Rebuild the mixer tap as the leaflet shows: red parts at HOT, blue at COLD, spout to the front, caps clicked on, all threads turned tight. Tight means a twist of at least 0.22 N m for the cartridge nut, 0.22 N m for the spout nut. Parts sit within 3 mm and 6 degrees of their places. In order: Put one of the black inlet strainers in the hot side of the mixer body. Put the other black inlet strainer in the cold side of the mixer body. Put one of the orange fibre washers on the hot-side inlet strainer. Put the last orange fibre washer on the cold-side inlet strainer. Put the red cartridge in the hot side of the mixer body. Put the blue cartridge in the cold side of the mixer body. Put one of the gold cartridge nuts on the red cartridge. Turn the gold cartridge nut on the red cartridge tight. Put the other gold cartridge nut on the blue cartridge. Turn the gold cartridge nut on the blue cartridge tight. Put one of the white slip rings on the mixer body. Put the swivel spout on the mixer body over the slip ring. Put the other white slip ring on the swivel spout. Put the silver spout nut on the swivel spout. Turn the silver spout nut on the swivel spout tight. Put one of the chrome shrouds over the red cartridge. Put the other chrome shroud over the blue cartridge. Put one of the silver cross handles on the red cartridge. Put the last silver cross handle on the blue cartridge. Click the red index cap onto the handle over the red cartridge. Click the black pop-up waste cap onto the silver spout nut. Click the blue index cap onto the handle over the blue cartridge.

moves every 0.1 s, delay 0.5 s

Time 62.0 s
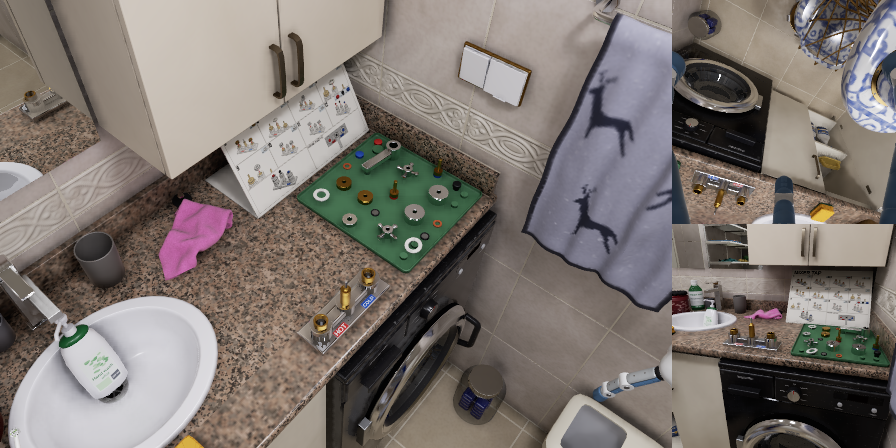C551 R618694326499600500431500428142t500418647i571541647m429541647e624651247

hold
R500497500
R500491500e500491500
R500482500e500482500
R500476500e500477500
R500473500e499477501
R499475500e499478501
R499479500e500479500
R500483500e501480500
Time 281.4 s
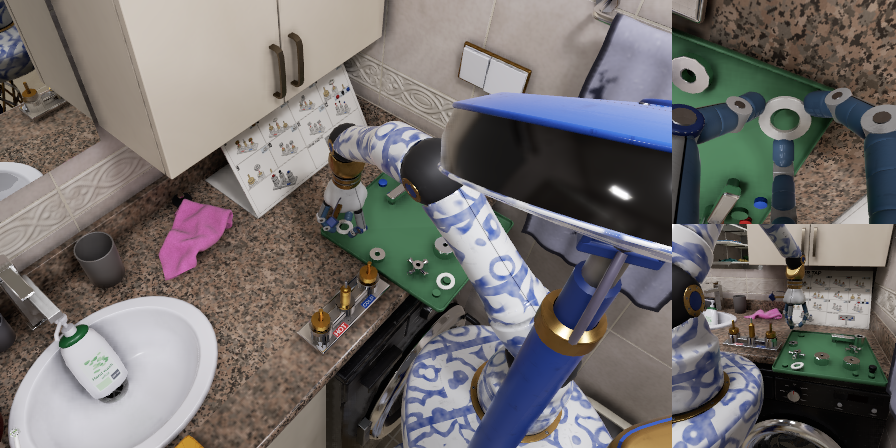C551 R510749452499600501430499572035t500476646i522513646m477513646e540643389

R500484462499473499500
R500492470499473499500
R500499476499474499500
R499502483499480500500
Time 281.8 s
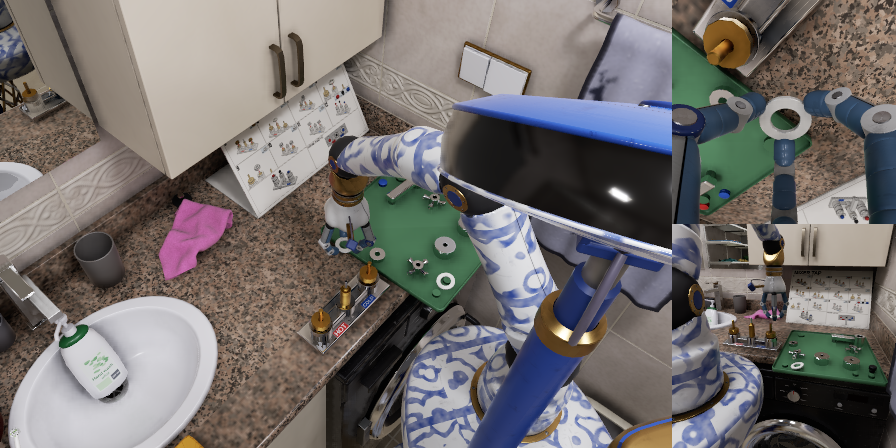C551 R510737429499600502408499539034t500476646i522512646m478513647e551630374

R500502490499487500500
R500501496499493500500t500507498i491496497m509494496
Rt500505498i492497497m508495497
R500500500
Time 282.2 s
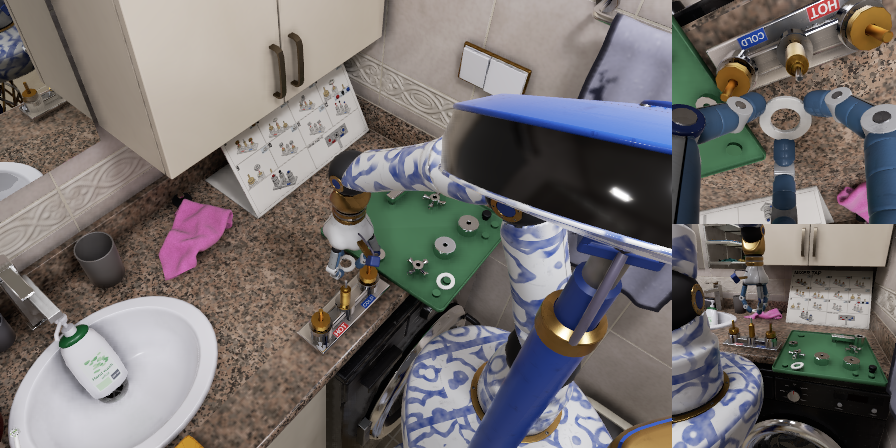C551 R510731413499600501400499500034t500476646i522512646m477513647e560625365

hold
Rt500506498i493497497
R501503500
R501507500
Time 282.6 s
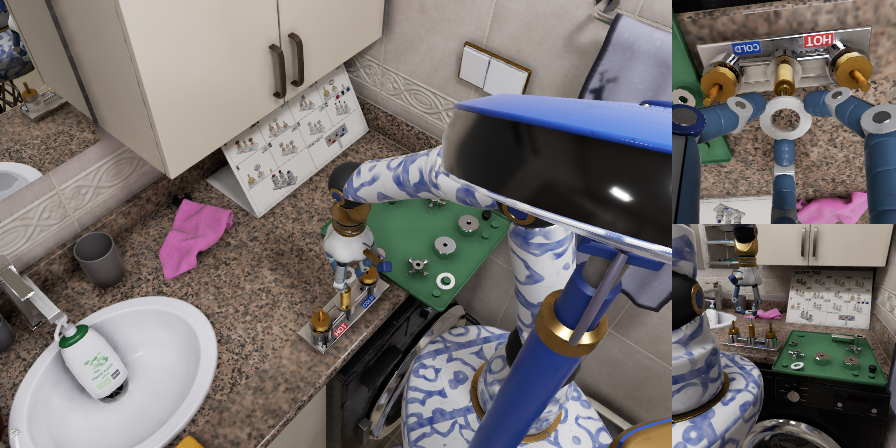C551 R510731408499600501403499478034t500476646i522512646m477513647e562624364

R501514500
R500518500
R500518500
R501516500
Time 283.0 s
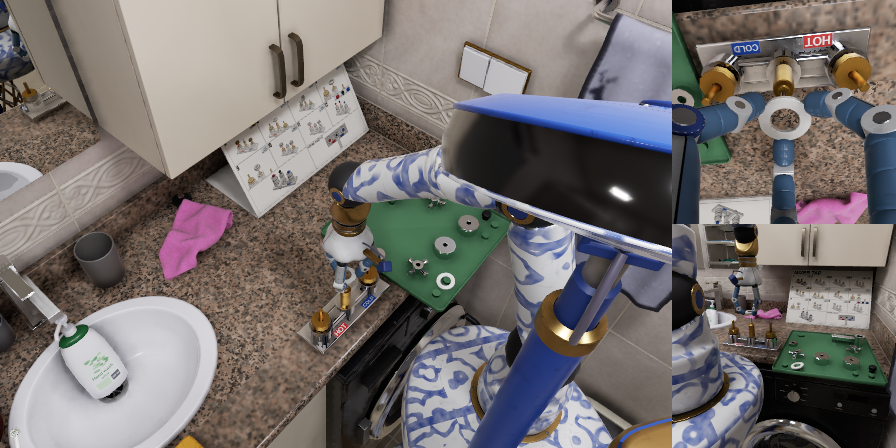C551 R510732408499600500403499478035t500476646i522513646m477513647e562624364

R501514500
R500511500
R500507500
R500504500
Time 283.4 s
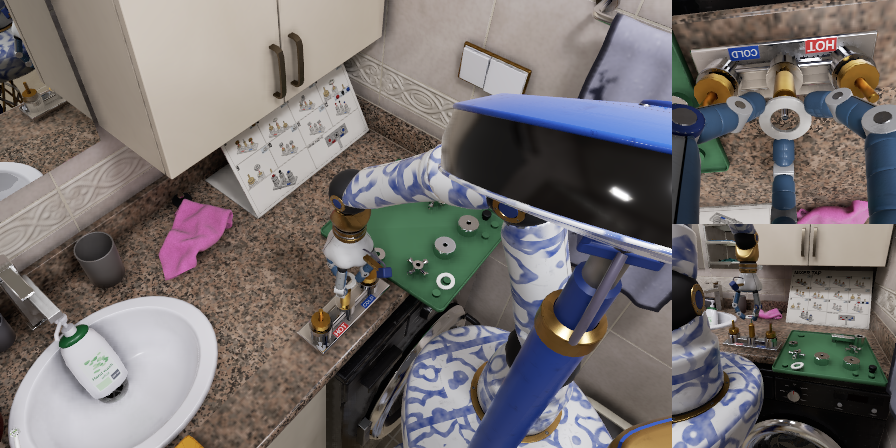C551 R510737408499600500403499478035t500476646i522513646m477513647e559625366

hold
hold
hold
R500504500
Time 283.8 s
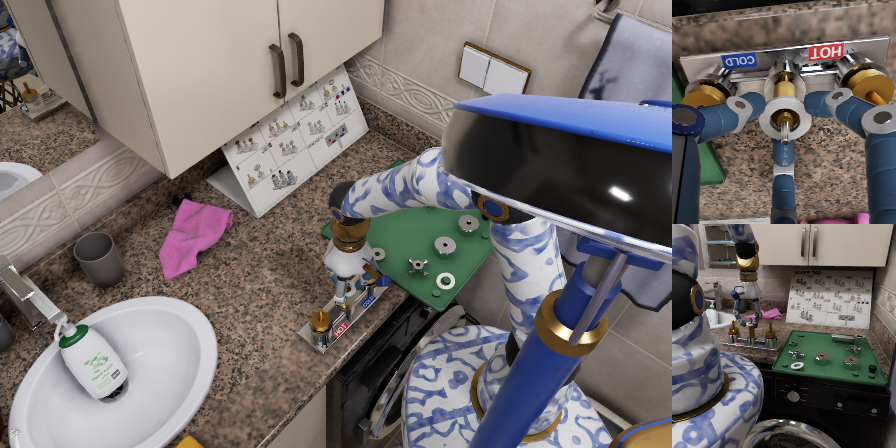C551 R510743408500600500403500478035t500476646i522513646m477513647e556627368

R500509500
R500514500
R500517500
R500517500
R500513500
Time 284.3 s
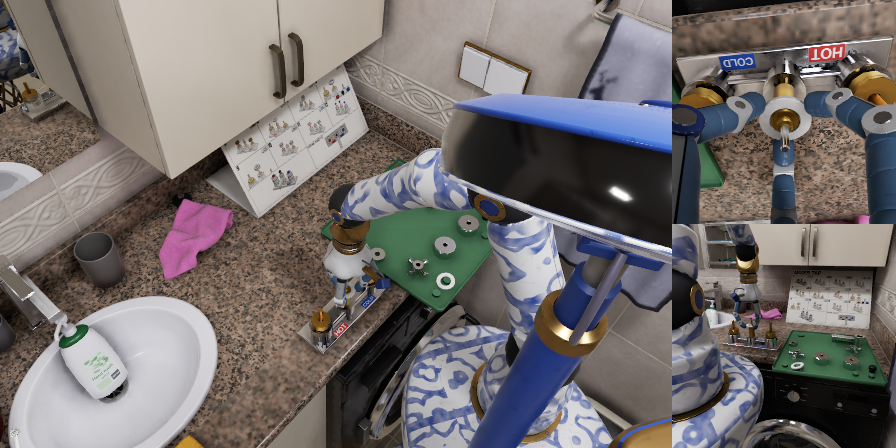C551 R510744408499600500403499478035t500476646i522513646m477513647e555627368

R501508500i494495498m509496497
R500505500t500504499i495496499m507497498
Rt500501500i498499500m502499500
Rt500498500i500501500m499500500
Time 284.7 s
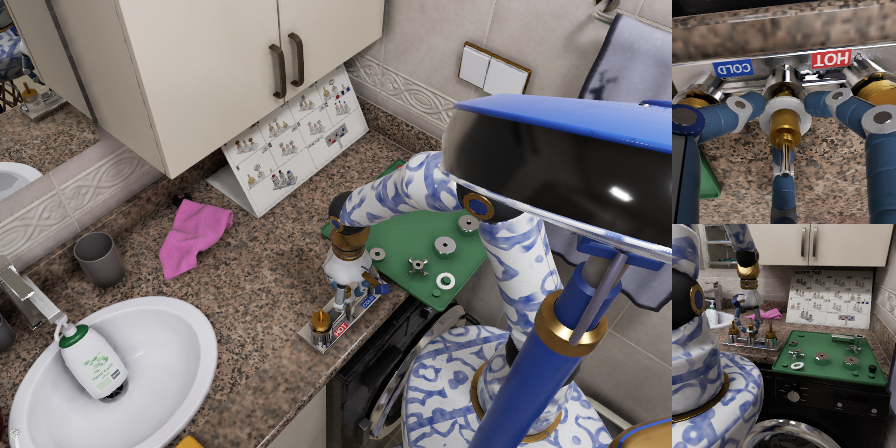C551 R510750408500600500403500478034t500476646i522513646m477513647e552629370

Rt500497500i501502500m499501500
Rt500497500m498501500
Rt500497500i502502499
Rt500496500i503502500m497502500
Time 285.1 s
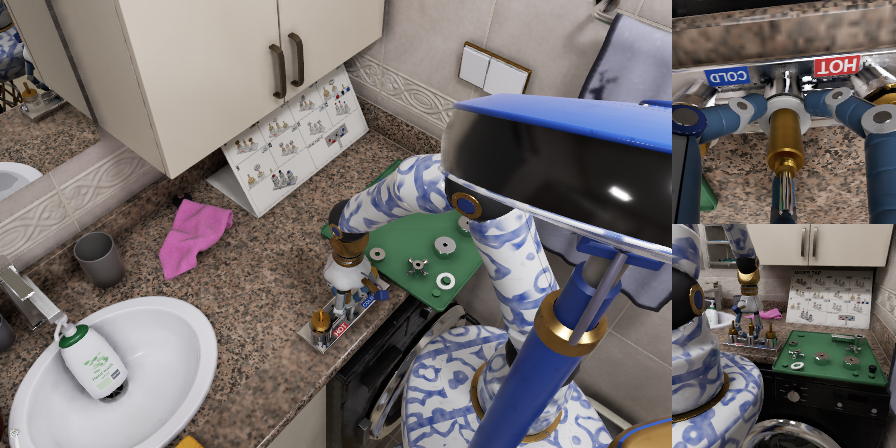C551 R510754408499600500403499478033t500477646i522512646m477513647e550630372

Ri503502500
Ri501500500
Rt500499500
Rt500499500i501500500m500500499
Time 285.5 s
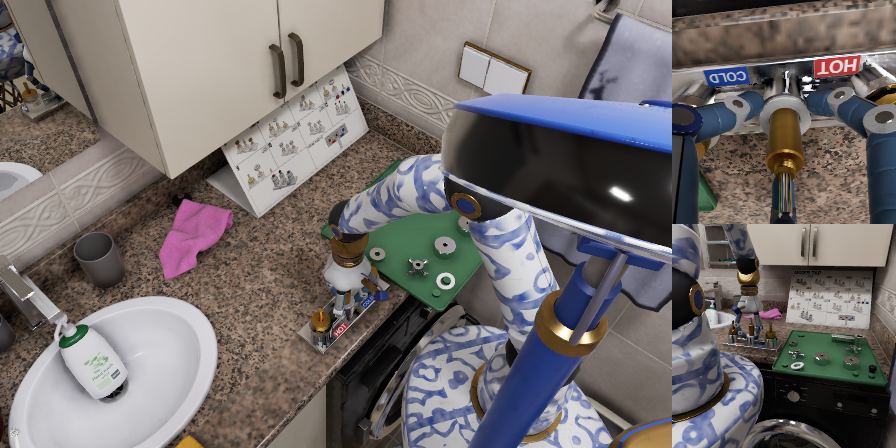C551 R510754408499600500403499478038t500474646i524514646m475514647e549630372

R501496500
R501490500m501500500
R500480500
R499472500
R500465500
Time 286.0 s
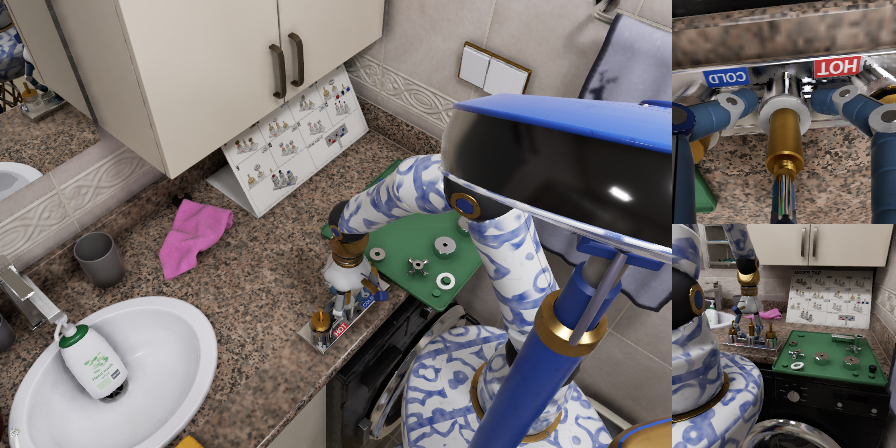C551 R510755408499600500403499478045t500470646i526515646m472515647e549631372

R501462501t500497500i503501500m497502500
R502465504500502499500
R504472509500505499500
R508482517500512500500
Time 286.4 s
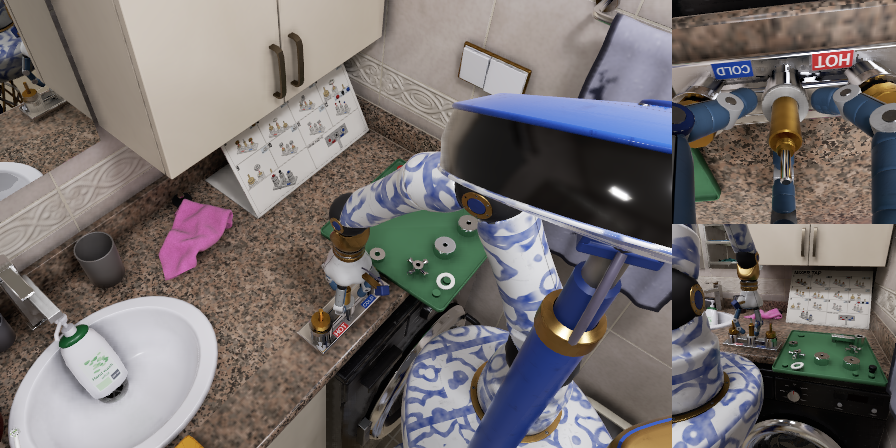C551 R510748408499600500403499478046t500469646i527516646m473515647e552629370

R513491526500518500500
R517499535500521500500e492504509
R521505543500521500500
R525508551500522500500
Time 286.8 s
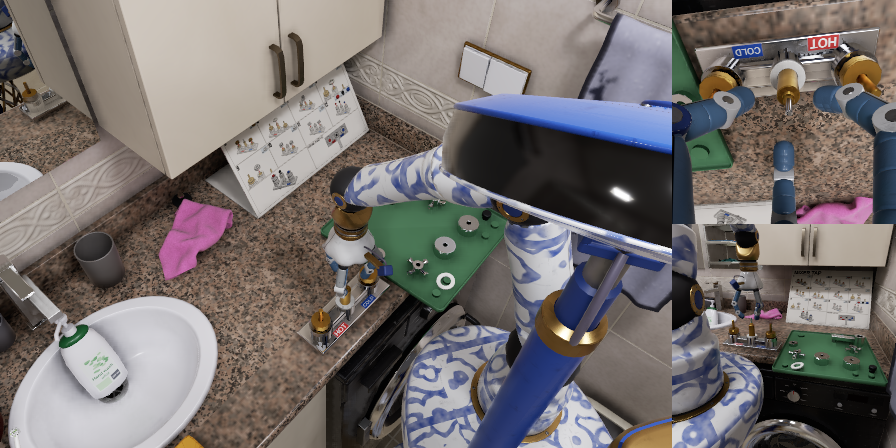C551 R511733409499600501402500480051t500467646i529516646m471517647e561625366

R528510556500522500500
R529511557501522499500
R529511557501522499500
R529511557501522500500
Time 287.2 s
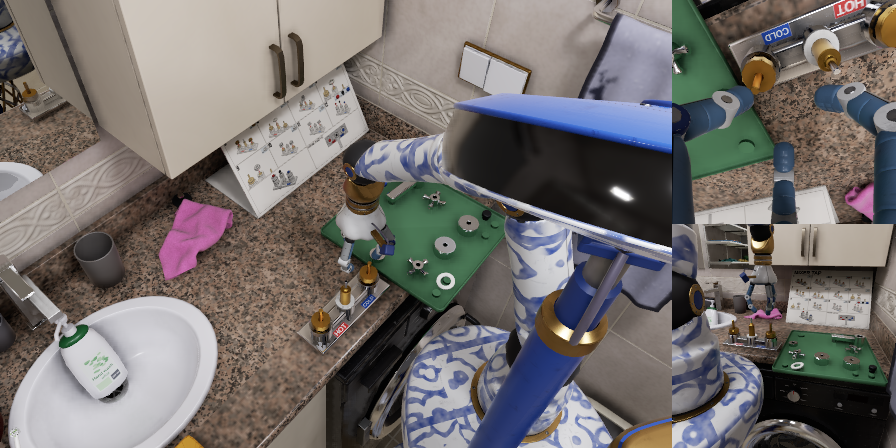C551 R517730422499600500400499506052t500466646i530517646m470517647e562625367

R529512558501522500500
R529512558501522500500
R529512557501522500500
R527511554501522500500e498532538
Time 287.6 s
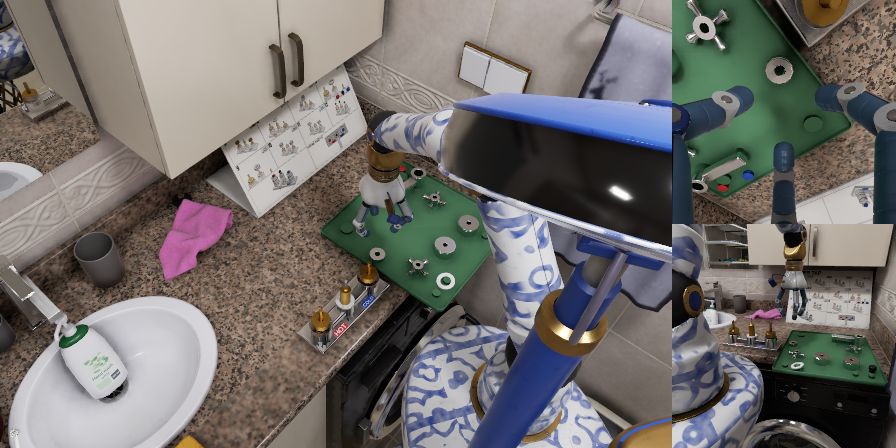C551 R529735445500600500408500538052t500466646i530517646m470517647e556630379

R525510551502522500500e501533536
R522509545502522501500e504531532
R519507538501522501500e507529528
R515506531501522500500
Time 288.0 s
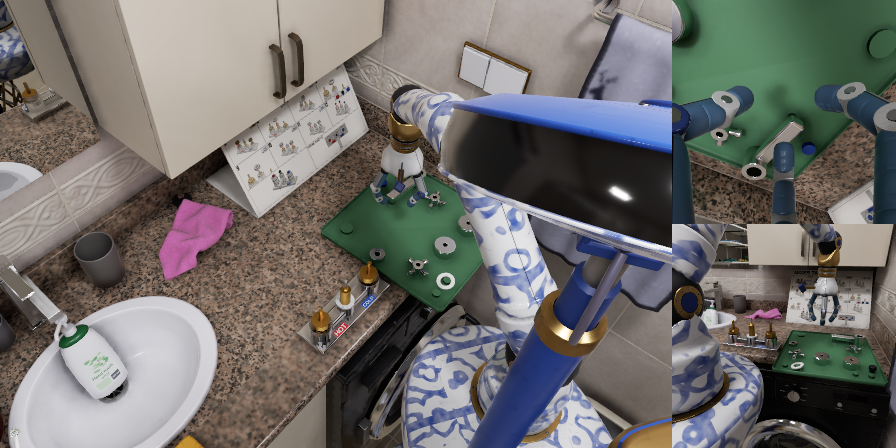C551 R542739470501600499425501566052t500466646i530517646m470517647e552640396

R511505524501521500500
R507503516501516500500
R505502509501511500500
R501501504
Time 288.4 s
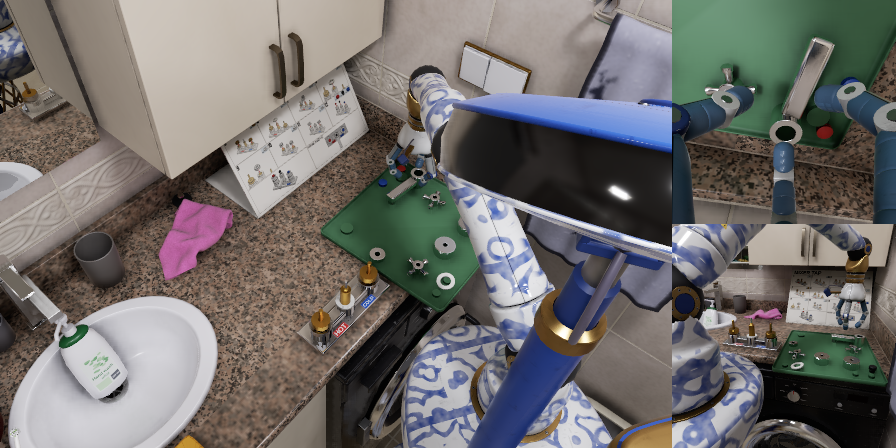C551 R552743490500600500450500587052t500466646i530517646m470517647e553654412

R500500501
hold
hold
R500504500
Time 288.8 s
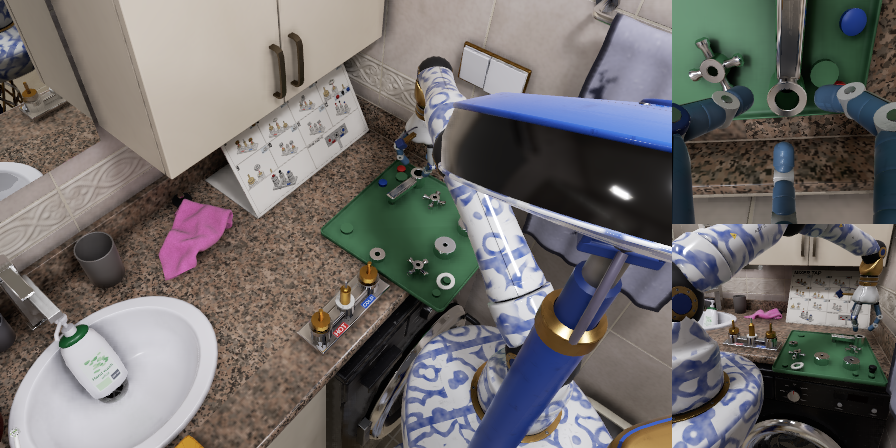C551 R557745500500600500475500597052t500466646i530517646m470517647e556664420

R500510500
R500516500
R500519500
R501518500
R501515500t500502500i498499500m503498500
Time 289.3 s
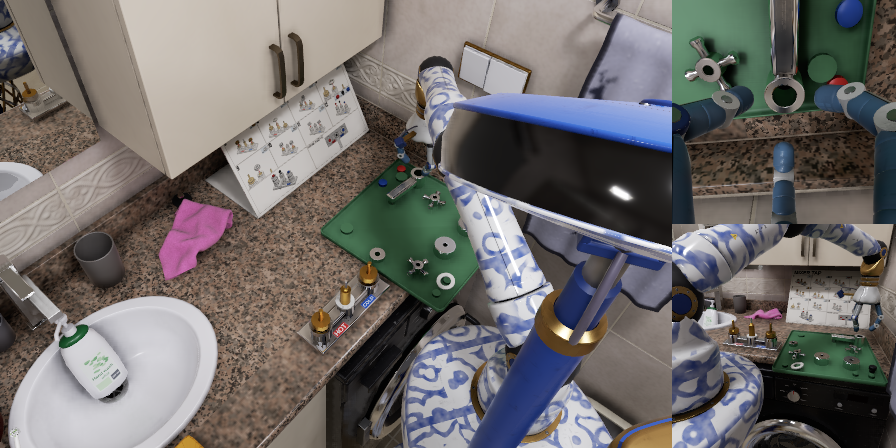C551 R557745500500600500478500598052t500466646i530517646m470517647e556665421

R500509500t500504500i496498500m505497500
R500505500
R500503500t500504501i496498501m505497500
Rt500504501i496498501m505497500
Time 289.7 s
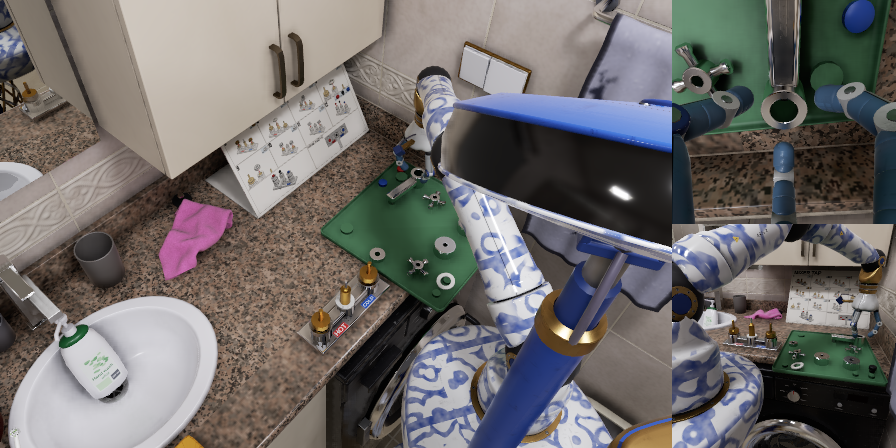C551 R557752500500600500478500598052t500466646i530517646m470517647e556667422

Rt500505500i496498500m505497500
Rt500506500i495497500m505497500
Rt500506500i495497500m501500500
Rt500504498i495497498m506497498
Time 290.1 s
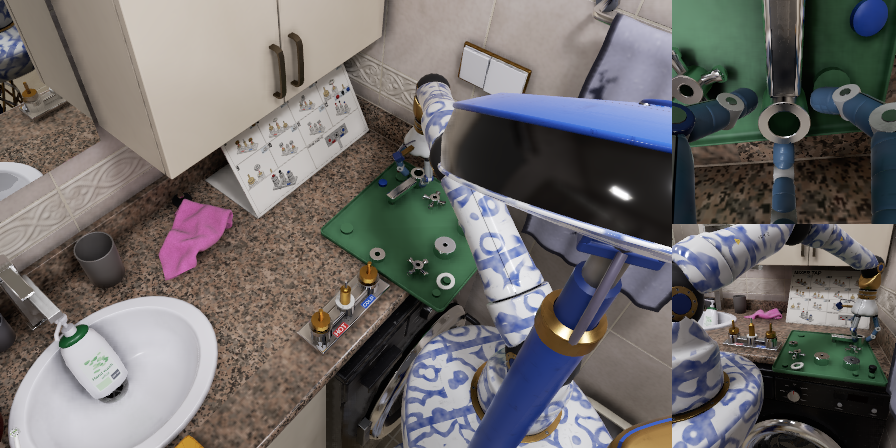C551 R557756500500600500478500598044t500470646i526515646m474515647e555669423

Rt500512494i484491492m516491492
Rt500516492i479488488m522487488
R500499500
R500497500i481489490m520488489
R500494500
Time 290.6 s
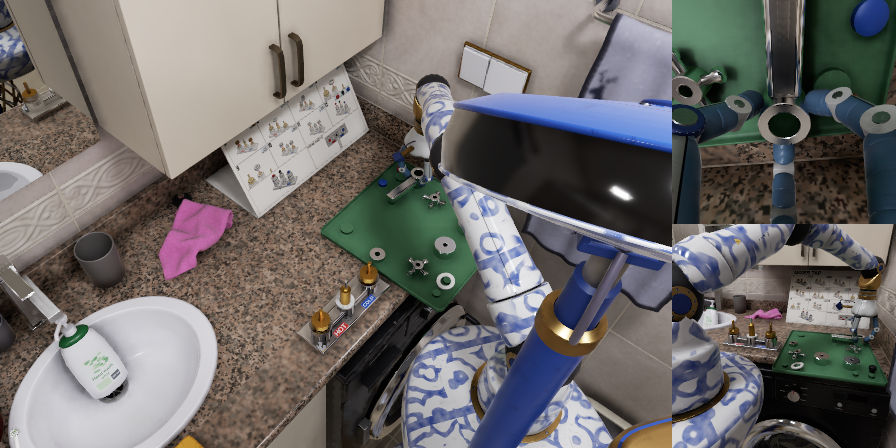C551 R557756500500600500478500597035t500475648i523513648m478513647e555669423

R499488498500499500500m520489490
R498482495500497500500
R494479487500491500500t500518492i478488488m522488488
R489478479500484500500t500517493i479489489m520488489
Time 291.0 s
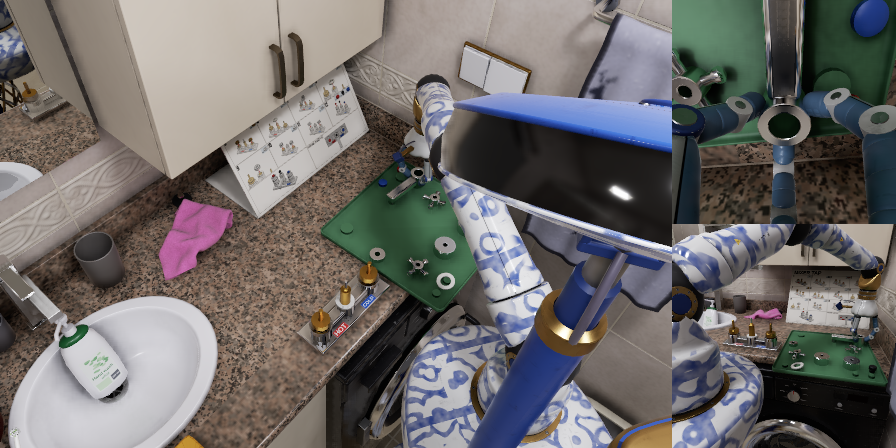C551 R557756500500600500478500597032t500476646i521512646m479512646e555669423

R483479467499479500500t500519491i476487486m523487487
R478480457499477500500t500521490i474485485m525486485e489465466
R475480450499476499500t500522489i473485483m527485484
R472479445499475499500
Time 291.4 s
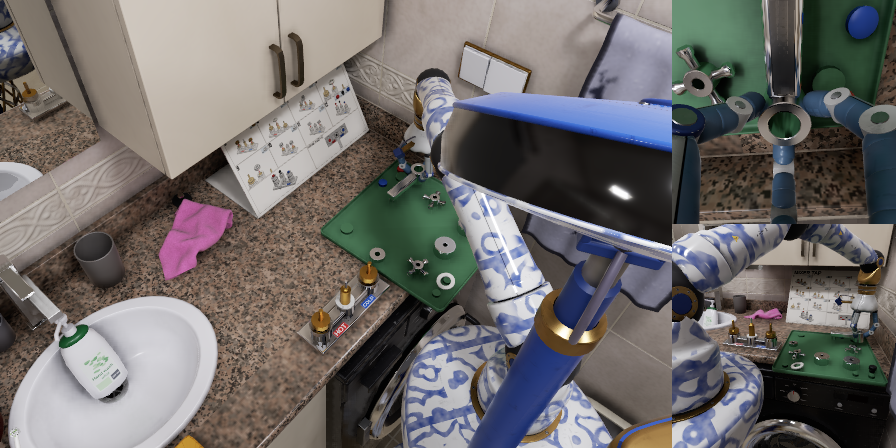C551 R556751499501600501474500597032t500476646i522512646m480511646e555666421

R471479442498475499500m526485485
R471479442498475499500
R471479443498475499500
R471480443497476499500
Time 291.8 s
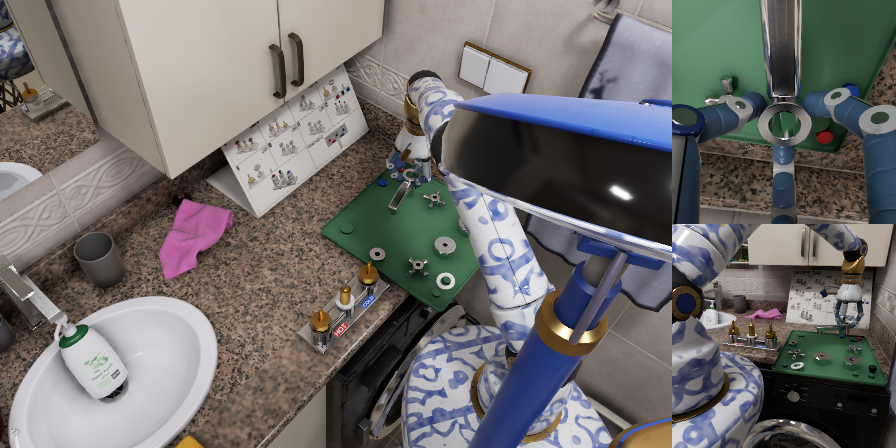C551 R548743484500600501446499584031t500476646i521512646m480511646e552653410

R470482442497476500500
R470485442498475500500
R471488443498475499500
R473491446498476499500
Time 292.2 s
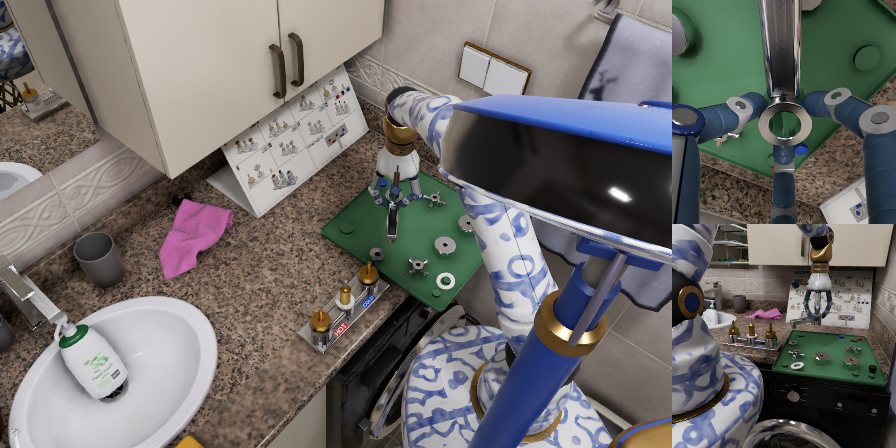C551 R536734459501600501419500558031t500476646i521512646m481511646e552637390

R475494452497476500500
R479496459497475500500
R483497468498475499500
R487498474498476500500
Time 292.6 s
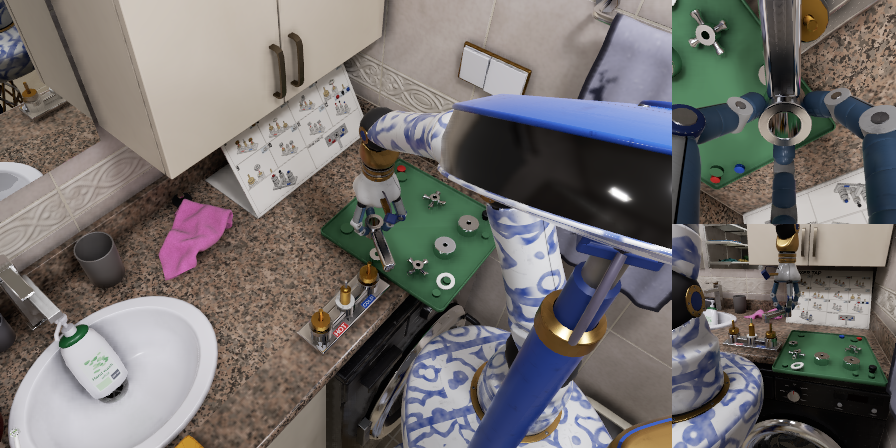C551 R523728435502600500403501525031t500476646i521512646m480511646e558628374

R492499482498482500500
R495499490498488500500
R497499496499494500500
hold
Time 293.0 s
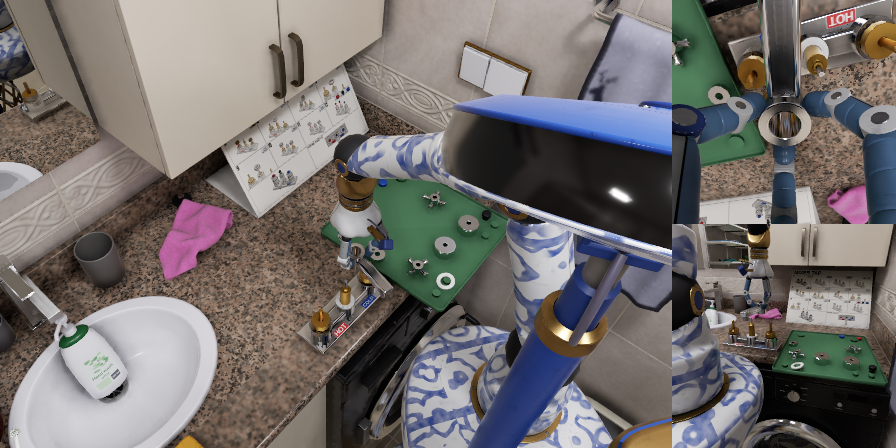C551 R513726415503600499401502488031t500476646i521512646m481511646e562625366

hold
R500502500499501500500
R500507500499502500500
R501513500499503500500i473484483
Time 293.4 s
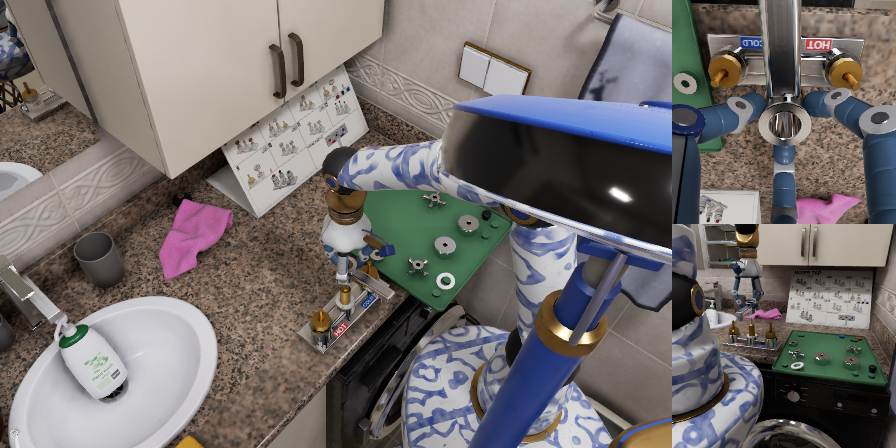C551 R510725408503600498406502465031t500476646i521512646m481511646e563624364

R501518501
R500518501
R500516500500501500500e489503502
R500513500
R500510499m524485486
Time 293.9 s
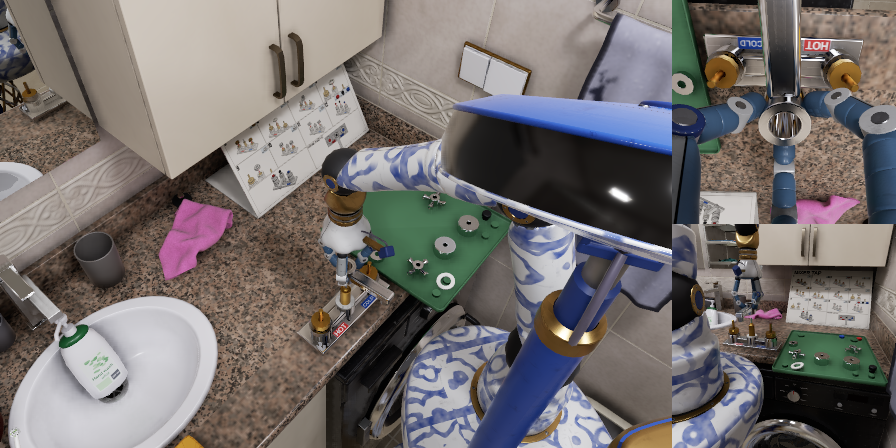C551 R510727408503600497406502466031t500476646i521512646m481511646e562624365

R501507500
R501503500
R500501500
hold
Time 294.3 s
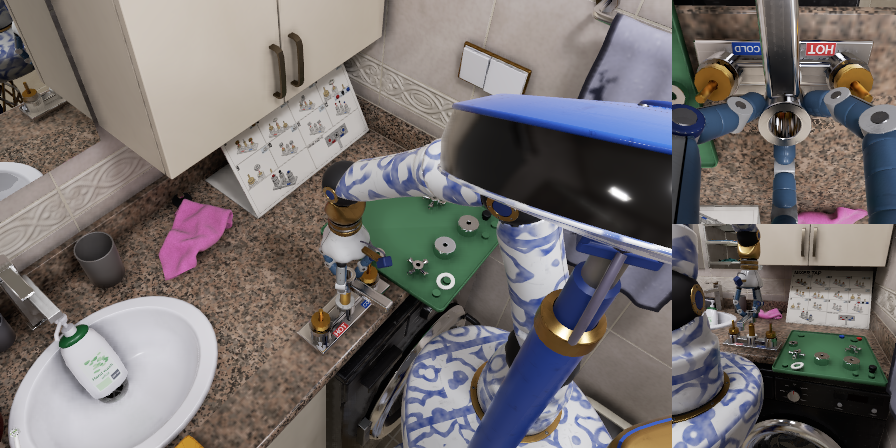C551 R510735409503600497405502468031t500476646i522512646m481512646e558626366

hold
hold
R500503500500501499500
R500507500500503500500
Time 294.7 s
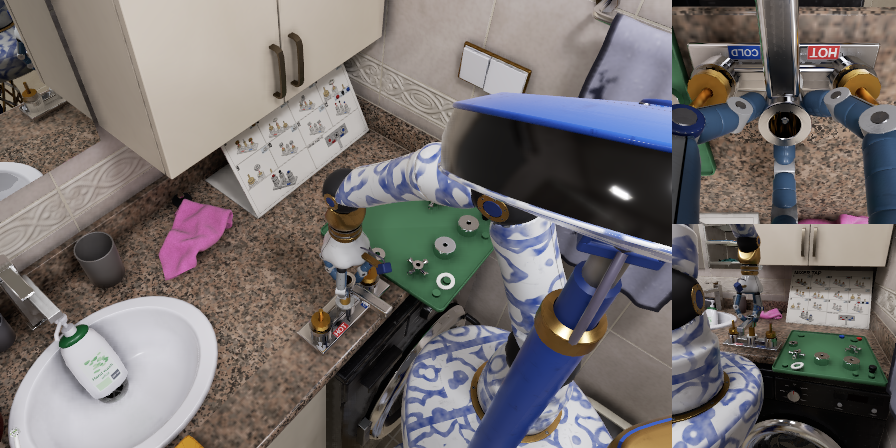C551 R510738408503600497405501468031t500476646i522512646m481512646e556626367

R500512500
R501515500500501500500
R501515500
R500512500
R500507499
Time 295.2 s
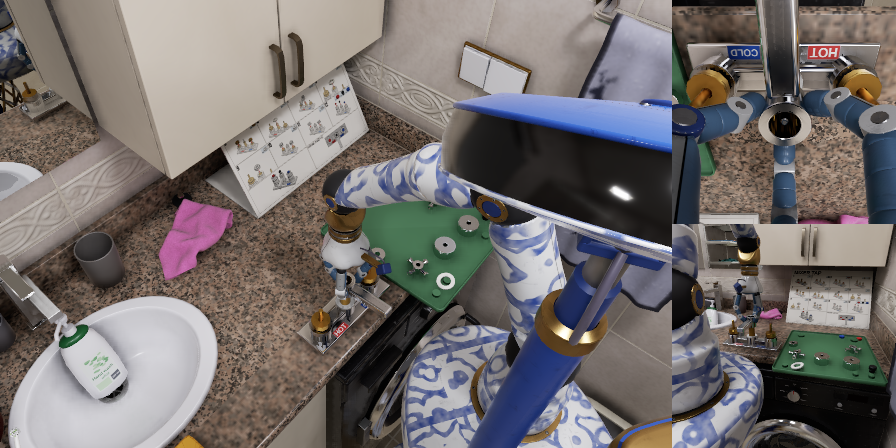C551 R510739409503600497405502469031t500476646i522512646m481512646e555627367

R500504499t500517493i478488488m518488491
R500502500t500506498i492496497m507496498
Rt500499500i501500500m500501500
R500500500t500499500i501500500m499501500
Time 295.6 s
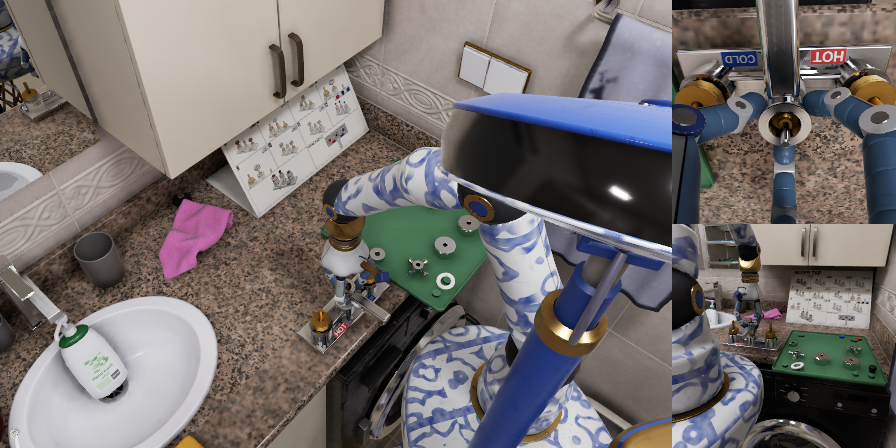C551 R510745409503600497404502471031t500476646i522512646m481512646e552628369

Rt500498500i501501500m499501500
Rt500498500i501501500m498501500
Rt500495500i504503500m495503500
Rt500495500m494503500
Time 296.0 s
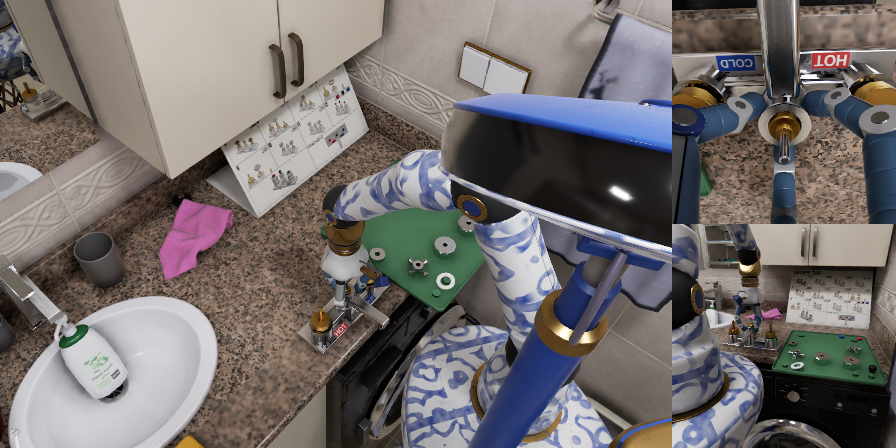C551 R510747409503600497404502471033t500476646i523512647m480512646e551629370

hold
hold
R500499500
R500495500
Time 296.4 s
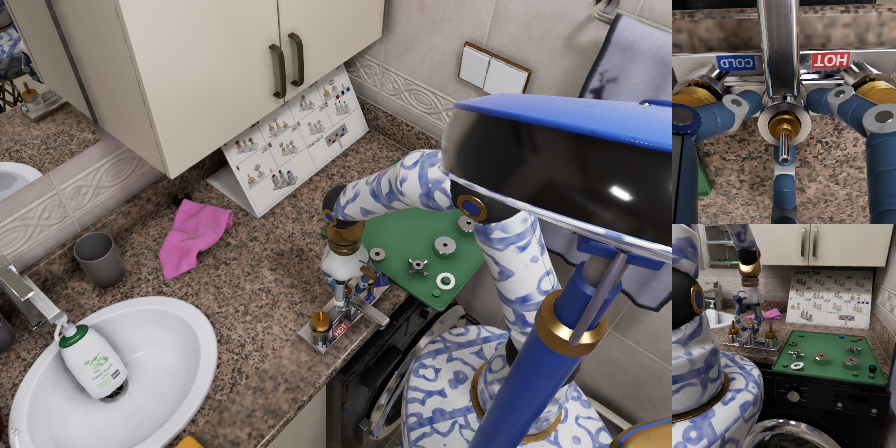C551 R510748409503600497404502471038t500473647i525513647m478513646e551629370

R500489500
R501480500
R501472500m499500500
R503469501
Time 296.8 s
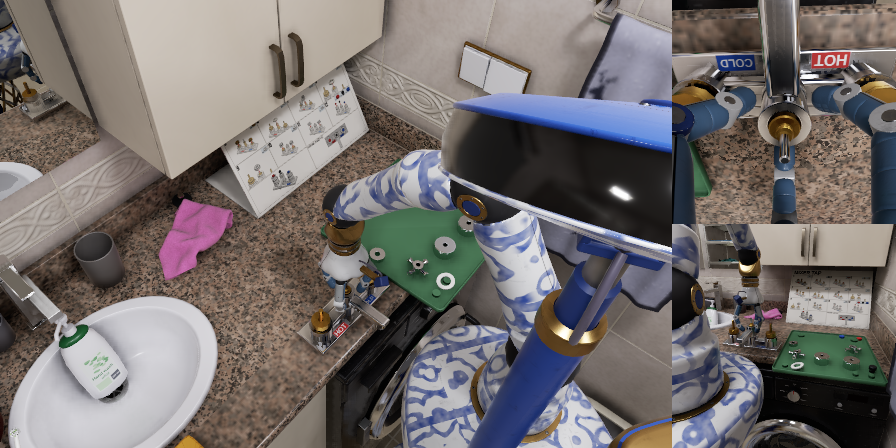C551 R510748408503600497404502471048t500468647i528516647m473516646e551629370

R507471502
R515479505501500499500
R524488507501500498500
R533497510502500497500t500499500
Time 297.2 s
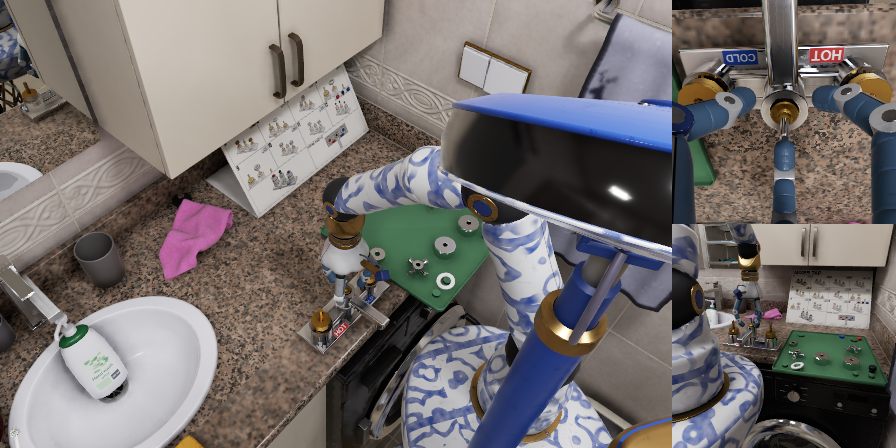C551 R510741408503600497404502471048t500468647i528516647m473516646e554628369

R541506513502500497500
R550515516503500497500
R555521517503500496500
R555524516503500496500
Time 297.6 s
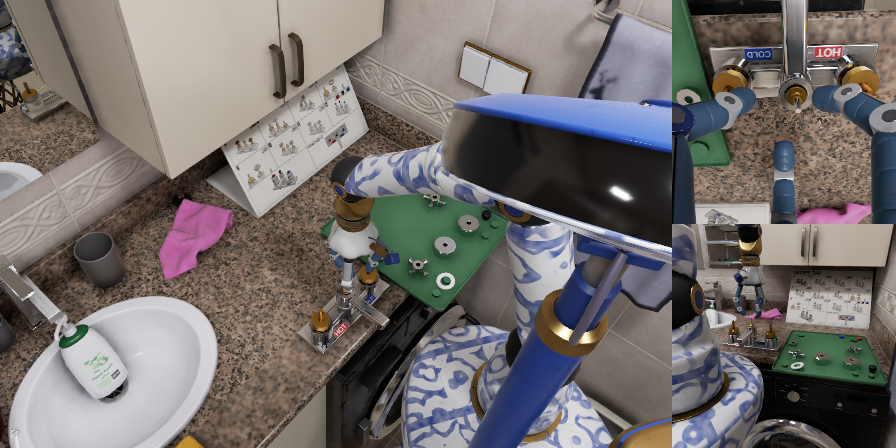C551 R515731410503600498404502471048t500468647i528516647m472516647e562624365

R552524515503500497500
R546522514503500497500
R539518512503500496500
R531514509503500496500
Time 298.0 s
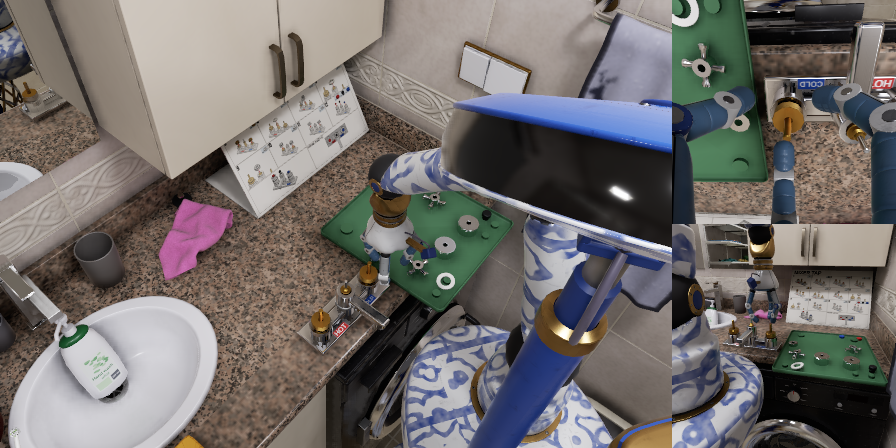C551 R534735416507600501405507471049t500467647i528516647m472516647e569623364

R524511507503500497500e494503505
R516508505502500498500
R509505503502500498500
R505502502
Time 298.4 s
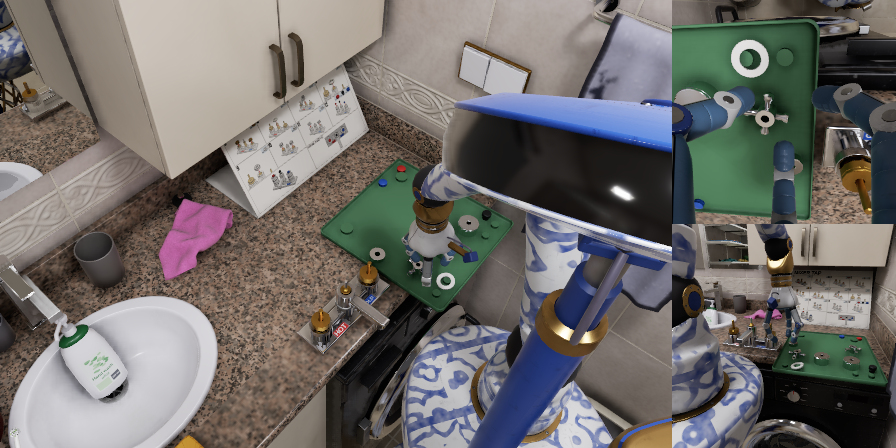C551 R555744422511599505405512471049t500467647i528516647m472516647e570623368

hold
hold
hold
R500505500t500502500i496498499m503499500
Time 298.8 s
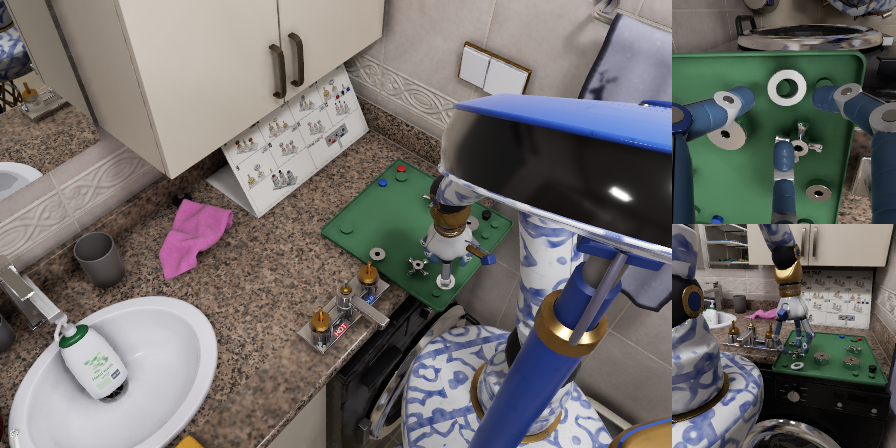C551 R565749425514599508405516472049t500467647i528516647m472516647e569624370

R500511499500500499500t500506498i492496497m507496498
R500517500501500498500t500502499i497499499m502499499
R499520500t500499500i502501500m499500500
R500519500t500498501
R500515500i503502501m498501501
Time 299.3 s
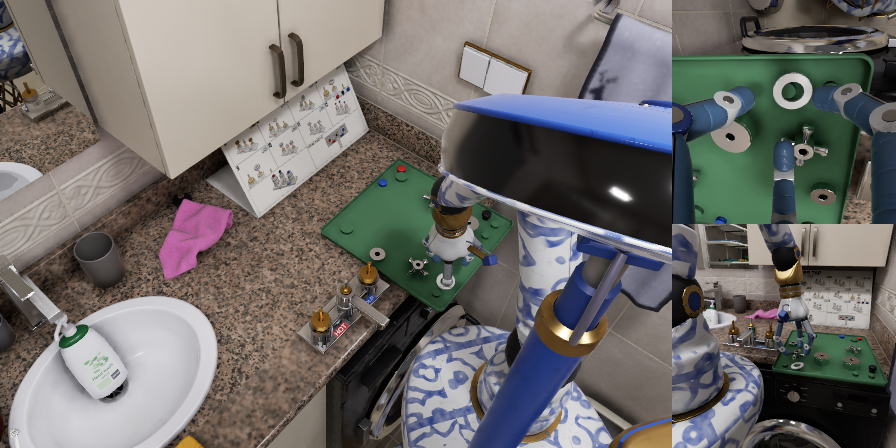C551 R565749425515598509406517472049t500467647i528516647m472516647e568624371

R500511500
R500506500
hold
R500501500
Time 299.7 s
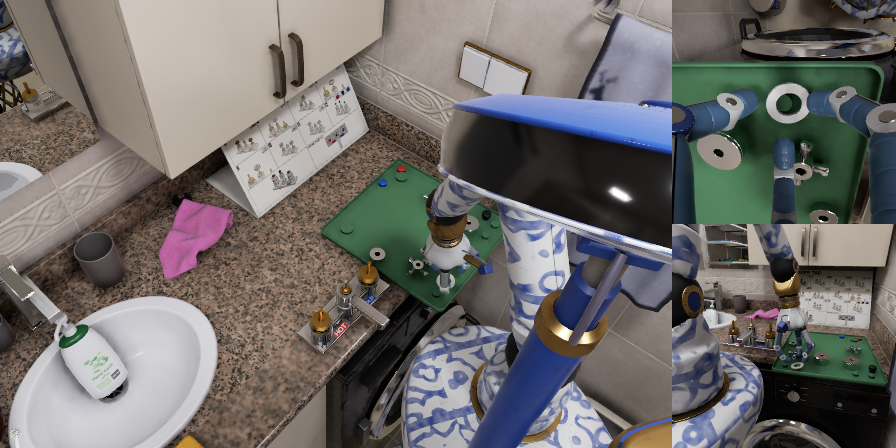C551 R565757425517598509406519472043t500469646i525514646m474515646e562627375

Rt500502500i499499500m502499500
Rt500505500i497498501m504498500
hold
Rt500504500i497499501m504498500
